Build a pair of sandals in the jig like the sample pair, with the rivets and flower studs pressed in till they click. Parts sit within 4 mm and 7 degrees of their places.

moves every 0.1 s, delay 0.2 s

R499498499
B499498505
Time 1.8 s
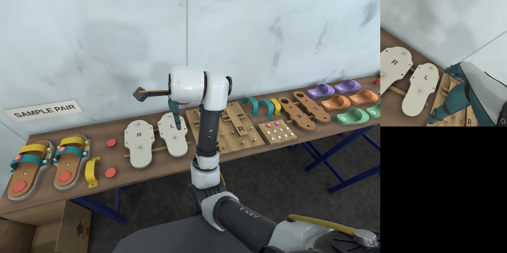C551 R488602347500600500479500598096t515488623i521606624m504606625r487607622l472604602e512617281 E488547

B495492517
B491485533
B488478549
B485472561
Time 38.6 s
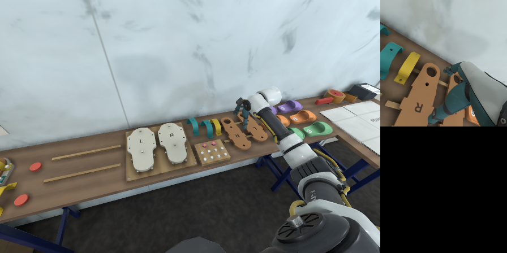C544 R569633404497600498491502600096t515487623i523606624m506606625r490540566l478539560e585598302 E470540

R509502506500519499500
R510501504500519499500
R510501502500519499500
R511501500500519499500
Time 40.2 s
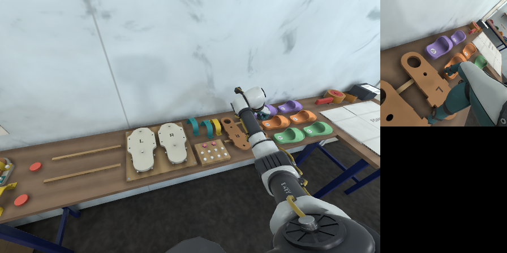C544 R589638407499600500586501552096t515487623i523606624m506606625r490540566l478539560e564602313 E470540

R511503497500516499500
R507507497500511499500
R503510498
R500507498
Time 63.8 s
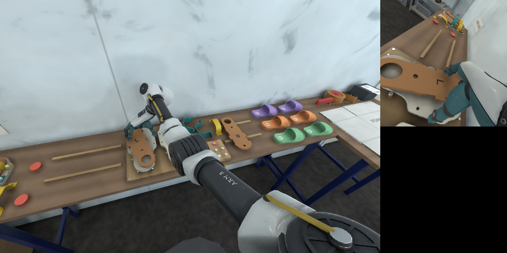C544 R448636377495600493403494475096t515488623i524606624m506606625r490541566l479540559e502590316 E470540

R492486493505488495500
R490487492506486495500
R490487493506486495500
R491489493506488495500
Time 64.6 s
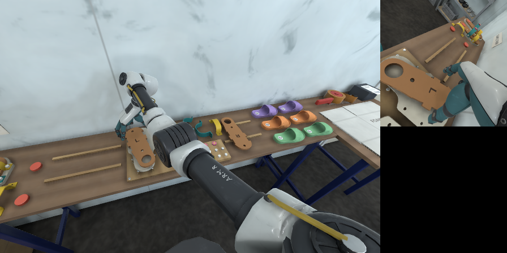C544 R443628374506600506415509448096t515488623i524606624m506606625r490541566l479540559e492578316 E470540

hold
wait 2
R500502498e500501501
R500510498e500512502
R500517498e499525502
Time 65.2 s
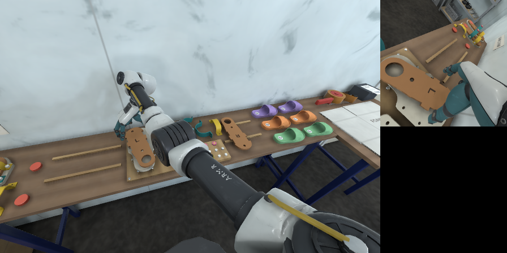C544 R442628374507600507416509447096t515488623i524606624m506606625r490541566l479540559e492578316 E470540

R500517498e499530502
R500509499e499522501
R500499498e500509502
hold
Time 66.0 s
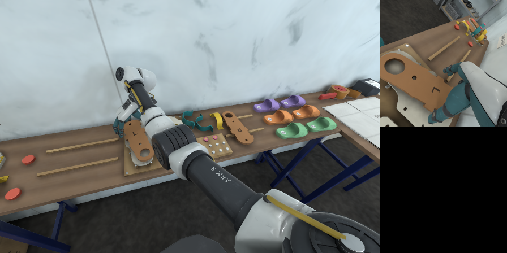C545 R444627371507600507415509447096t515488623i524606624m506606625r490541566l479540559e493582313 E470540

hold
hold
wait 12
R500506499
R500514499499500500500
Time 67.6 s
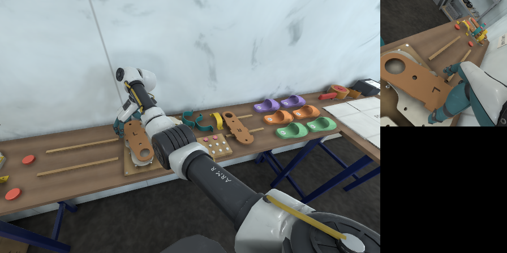C545 R444627371507600507415509447096t515488623i524606624m506606625r490541566l479540559e493582313 E470540

R501517499
R501513498
R500507498
hold
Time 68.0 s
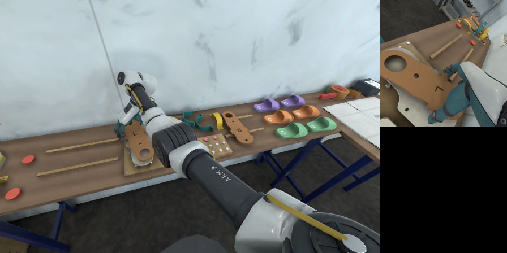C545 R444634372507600506416509447096t515488623i524606624m506606625r490541566l479540559e493581314 E470540

hold
Rt500510502i500495501m500494500
Rt500516502i500488501m500488500
Rt500514501i500487501m500488500
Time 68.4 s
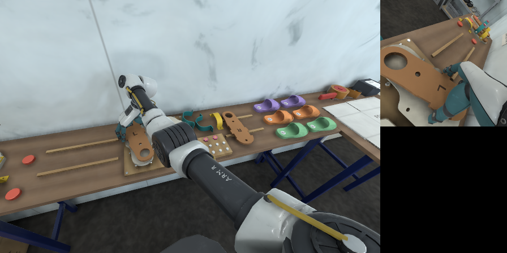C545 R444635372507600506415509447096t515488623i524605624m506606625r490541566l479540559e493581314 E470540

Rt500501500i500496500m500494500
Rt500511502i500497502m500498501r500500499
Rt501521502i499492503m500492501r500500497l500500498
Rt501531501i499488502m500489500
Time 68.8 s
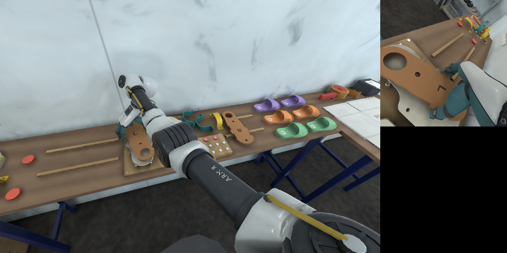C545 R444635372507600506415509447089t515494624i524599625m506598625r490541566l479540559e493581314 E470540

Rt501528501i499485502m500487500r500500497l501500497
Rm500486500r500500497
Rl501500498
Rr500500497l500500498
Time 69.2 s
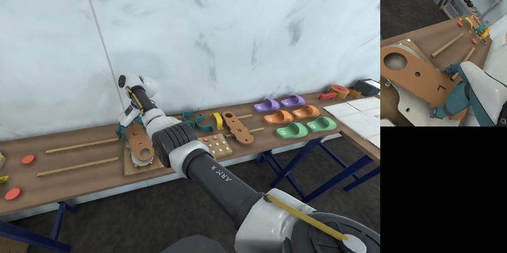C545 R444635372507600506415509447087t515497625i524599626m506599625r491540562l479540556e493581314 E470540

hold
R501495498500501501500r499500497l500500498
R501489498
R502488499500503501500r500501498l500501498
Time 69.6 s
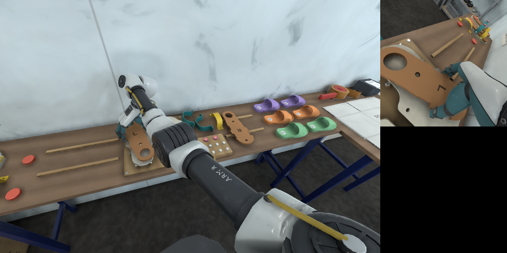C545 R444634372506600506415508448087t515497625i524599626m506599625r490540559l479540554e494581314 E470540

R503492500499506501500
R506497501498509501500
R507497502498511502500t502528501r499501499l500501499
R507498503498511502500
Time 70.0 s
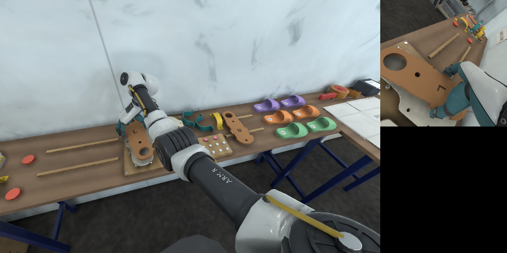C545 R446631372505600503410506456087t515497625i524599626m506599625r491541557l479541552e495585313 E470540

R506498503498511502500
R505497502498510502500t502528500r500501499
R505498501499508502500
R504497500499506501500
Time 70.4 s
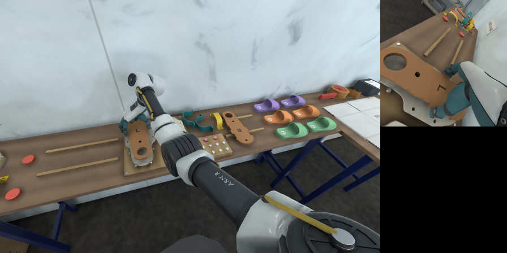C545 R448631374502600500405502470086t515498625i524599626m506599625r490542556l478542551e499591312 E470540

hold
hold
hold
R498501498500498501500t500523501i499488502m500489500r500501500
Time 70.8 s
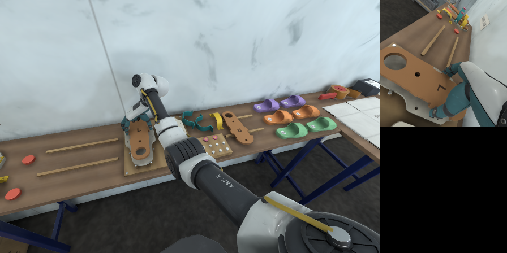C545 R449631374501600499404501474086t516498625i524599626m506599625r490542556l478542551e500593312 E470540

R498504498500497501500t500520501i499489502m500490500
R499504498t500518501i499490501m500491500
R499503499501499500500t500517501m500492500
R499503498t500516501i499491501
R500504498t500515502i500492502m500493501
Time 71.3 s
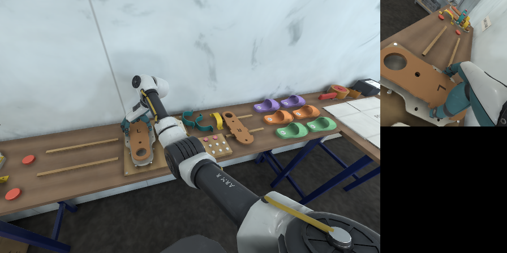C545 R448633374500600499404500471087t515497624i524599625m506599625r490543556l478542551e500592312 E470540

R500505498
R500505499
Rt500515501i499492501m500494500
Ri499493501
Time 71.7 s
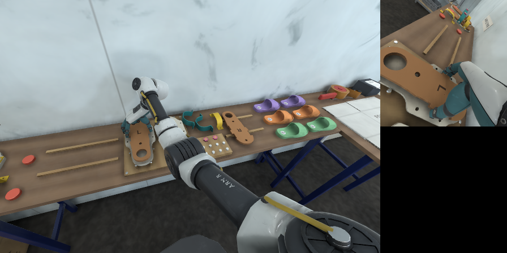C545 R448636374500600500404500471087t515497625i524599626m506599626r490543556l478542551e500593312 E470540

Rt500514501
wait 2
Rt500507501i500496501m500497500
Rt500501500i500501500m500500501
R500500498t500498500i500502500m500502500
Rt500496500i500504500m500505500
R500500498t500494499i500504499m500506500r500499502l500499501
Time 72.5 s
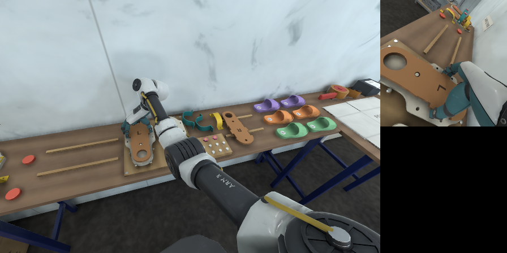C545 R448636374500600500404500470089t516496624i524601625m507600625r490543556l478542551e500593312 E470540

Ri500502500m500507500r500500504l500499504
Rm500506500r500498506l500499503
Rt500499500r500499503l501499505
Rr500497504l500500503
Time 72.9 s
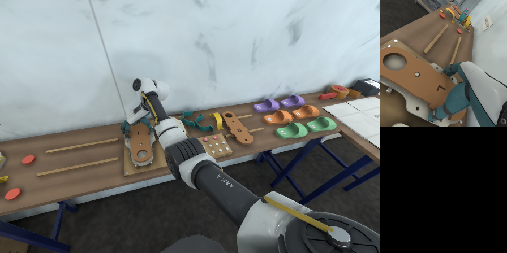C545 R448636374500600500404500471096t515490623i524605625m507605625r490542559l478540554e500593312 E470540

Rr500498503l500500503
Rr500499503l500500502
Rr500500502
Rm499501500
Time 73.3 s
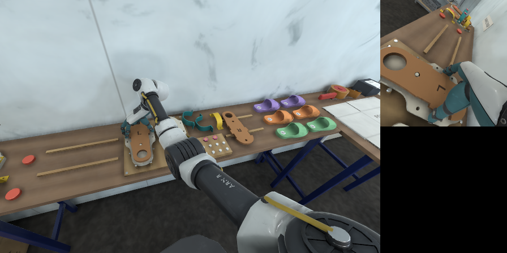C545 R448636374500600500404500471096t515489623i524604625m507606625r490540565l478540558e500593312 E470540

Rr500501502l501499501
hold
R500498498
R500488498
R501477499t500498499i500502499
R505469499500503500500m501500500
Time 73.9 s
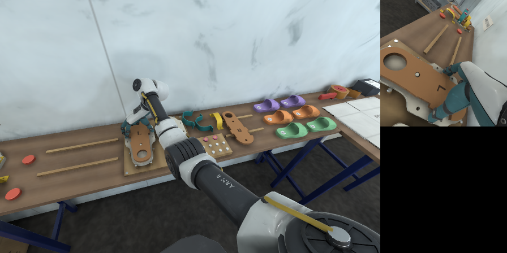C545 R448635374500600499404500471096t515489624i524604625m506607625r490541566l479539559e500593312 E470540

R510469500500506500500m501499500
R516478501500512500500
R520489501500517499500
R524497501500519499500
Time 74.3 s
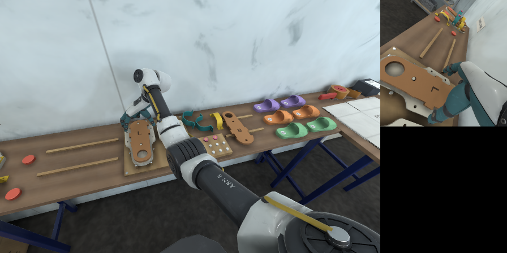C545 R453623375500600500402500482096t515487623i524606624m507607625r490541566l479539559e503595312 E470540

R525499502500519500500
R526501502500520500500
R526501502500519500500
R526500502500519500500
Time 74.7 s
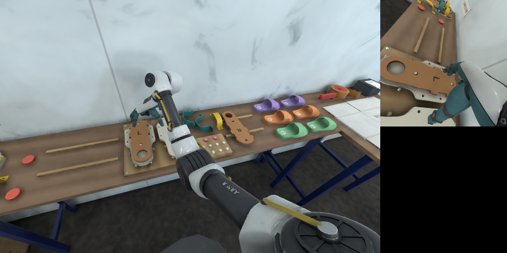C545 R464624376500600500401500511096t515487623i524606624m507606625r490541566l479539559e510605308 E470540

R525500502500519500500
R525501502500519499500
R525501502500519499500
R526500503500520500500
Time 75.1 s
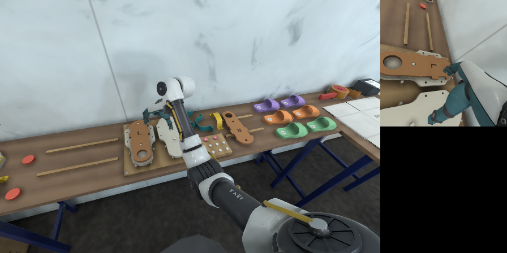C545 R473624377500600499406500534096t515487623i524606624m507606625r490541566l479539559e518612305 E470540

R525500502500519500500
R525500502500519500500
R525501502500519499500
R526501502500519499500
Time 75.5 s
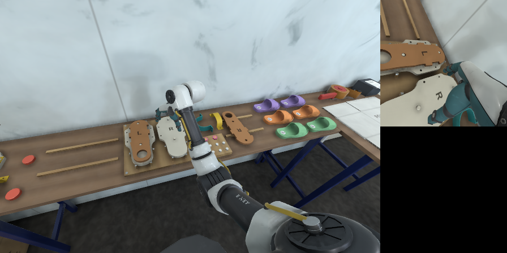C545 R484625379500600499419500559096t515487623i524606624m507606625r490541566l479539559e526617302 E470540

R525500502501519500500
R525500502501519500500
R526501502500520499500
R526500503500519499500
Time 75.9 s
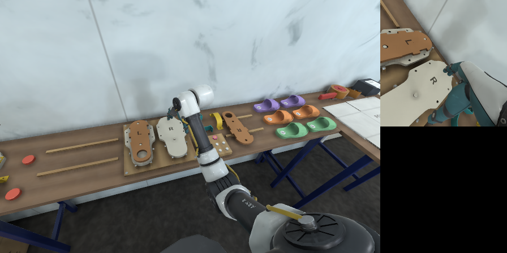C545 R496626380500600500442500581096t515487623i524606624m507606625r490541566l479539559e532620299 E470540

R525500503500519500500
R525500502500519500500
R526501502500520499500
R525500502500519499500
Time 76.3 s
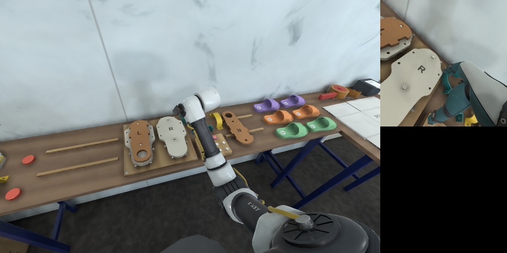C545 R505627381500600499463501593096t515487623i524606624m507606625r490541566l479539559e538622297 E470540

R525500502500519500500
R526500502501520500500
R525500502501519499500
R525501502500519499500
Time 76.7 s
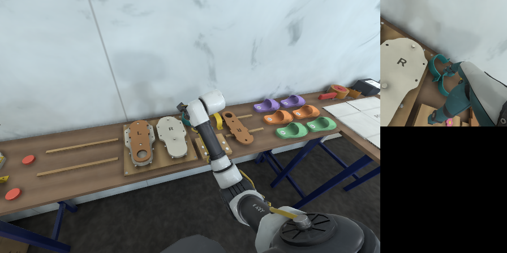C545 R516628383500600500491500600096t515487623i524606624m507606625r490541566l479539559e543622296 E470540

R525501502500519500500
R526500502500520500500
R526500502500520499500
R525500502500519499500
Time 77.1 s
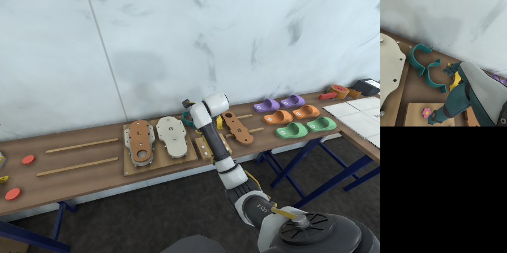C545 R528629384500600500523500597096t515487623i524606624m507606625r490541566l479539559e548622296 E470540

R525500502500519500500
R525500503500519500500
R525500502500519499500
R526500502500519499500
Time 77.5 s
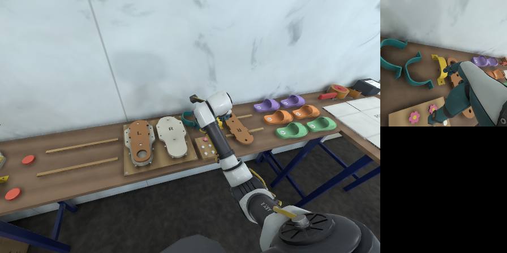C545 R538630385500600499545501589096t515487623i524606624m507606625r490541566l479539559e551620297 E470540

R526500502500520500500
R526500503501520500500
R525500502501519499500
R525500502500519499500
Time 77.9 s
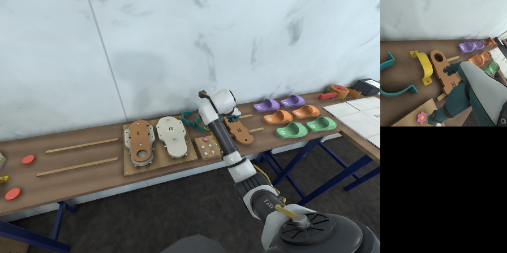C545 R550631387500600500571500570096t515487623i524606624m507606625r490541566l479539559e554618300 E470540

R525500502500519500500
R525500502500519500500
R525500502500519499500
R524500502500519499500
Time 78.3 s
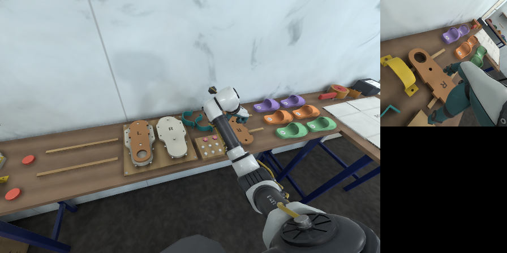C545 R559631388500600500586500551096t515487623i524606624m507606625r490541566l479539559e556615303 E470540

R521502502500517500500
R515507501500511500500
R507510500500505500500
R502507498
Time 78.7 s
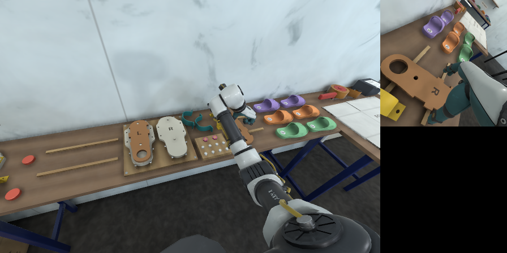C545 R568633389500600500595500530096t515487623i524606624m507606625r490541566l479539559e557611306 E470540

hold
hold
R499498499
hold
hold
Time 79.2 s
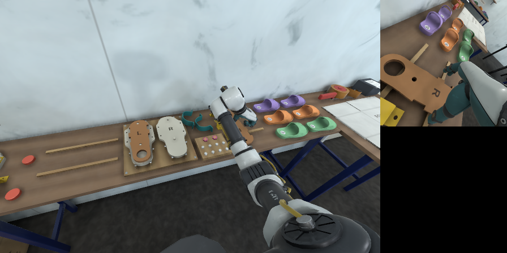C545 R568636389500600499596500529096t515487623i524606624m507606625r490541566l479539559e557612306 E470540

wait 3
R500505498501500499500
R499512497501501499500
R499515497
R499512498
R500506498
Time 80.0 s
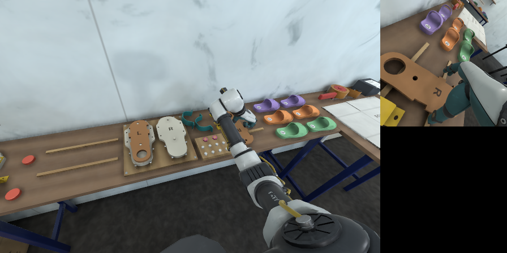C545 R568639389501600500596499528096t515487623i524606624m507606625r490541566l479539559e556613304 E470540

hold
hold
Rt500511502i500492502m500494500
Rt500516502i500484501m500488500
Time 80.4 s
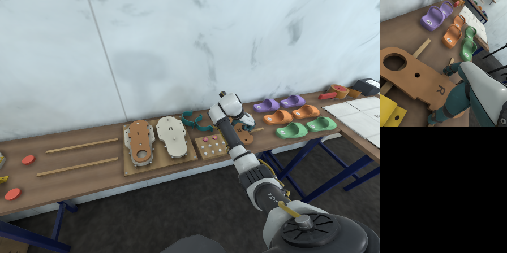C545 R568642389501600500596499528096t515487623i524606624m507606625r490541566l479539559e556614304 E470540

Rt500510501m500488500
Rt500502500i500496500m500499500
Rt500513502i499498502m500497501r500500498l500500499
Rt500524502i499493503m500492501r500500497l500500497
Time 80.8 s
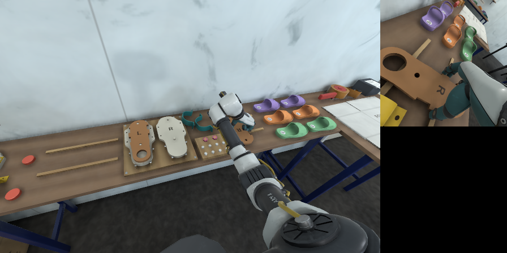C545 R568642389501600500596499528089t516494624i524597625m507600625r490541566l479539559e556614303 E470540

Rt501531501i499488502m499487500
Rt501528501i499485502m499485500r500500497
Rt501527500r500500497l501501498
Rl501501498
Rm500486500r500500497l501501498
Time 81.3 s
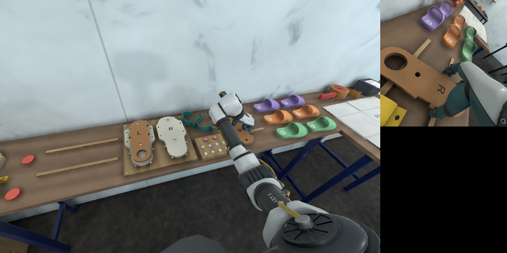C545 R568642389501600500596499528086t515498625i524598626m506600625r490540563l479539556e556614304 E470540

Rr500500497l500500498
hold
R499497499r500501497l500500498
R499488499
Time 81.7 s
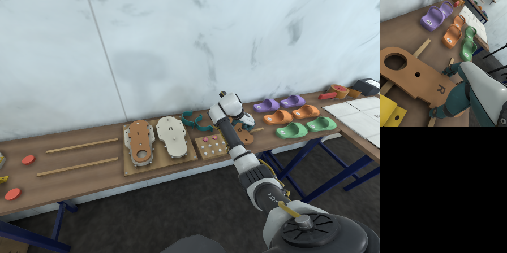C545 R568642389501600500596499528086t515498625i524598626m506600625r491540559l479540553e556614304 E470540

R499477499
R500463499r499501499l500501499
R499456498500499500500
R495459499500495500500
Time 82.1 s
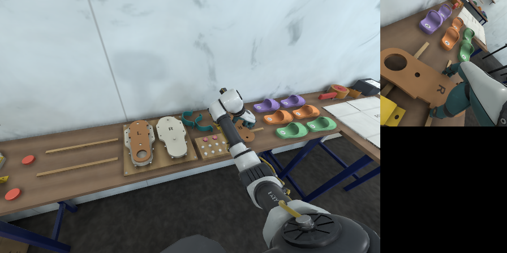C545 R568634389501600500596499528086t515498625i524598626m506600625r490541557l479540552e556612305 E470540

R490471498500489500500r500501499l500501499
R486484498500485500500
R484494498500482500500
R482498498500481500500
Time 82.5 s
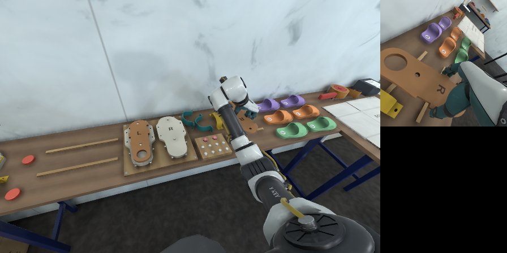C545 R565622389501600500591499541086t515498625i524598626m506600625r490542556l478542551e557610307 E470540

R481499497500481500500
R481498498501481500500
R482499498500481501500
R482499498500481501500
